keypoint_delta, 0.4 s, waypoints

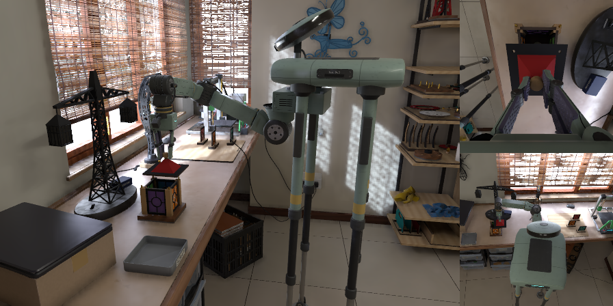R -236 374 1252, -1 100 0, -98 0 20, 22. Base. Camera 1370, 0 29 96, 100 1 0

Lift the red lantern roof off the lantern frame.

R522528585494500503512500500 B500500500
